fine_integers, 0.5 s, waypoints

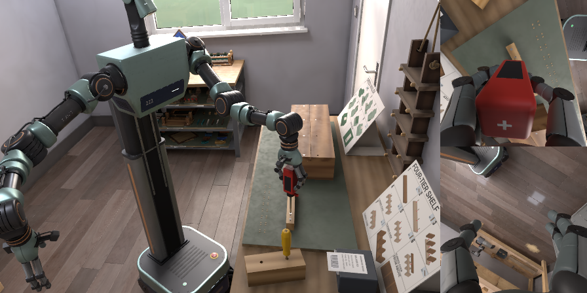R 333 -677 1070, -24 13 -96, 84 -47 -28, 112, tips 0 -65 146, 12 65 147, -12 64 147. L 661 86 1005, 5 -4 -100, -100 0 -5, 35, tips 0 25 144, 12 -28 147, -12 -27 146. Base. Camera 1190 -800 1784, -60 62 -51, 75 65 -10
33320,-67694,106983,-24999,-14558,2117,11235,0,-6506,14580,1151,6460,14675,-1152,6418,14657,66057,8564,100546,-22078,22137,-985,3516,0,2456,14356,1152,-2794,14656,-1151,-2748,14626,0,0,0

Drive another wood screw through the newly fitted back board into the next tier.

33326,-67672,106977,-24998,-14557,2117,11240,0,-6578,14554,1152,6500,14680,-1152,6468,14679,66018,8574,100240,-22088,22142,-976,2008,0,-767,12841,1151,109,13637,-1152,129,13565,-6,-11,-2
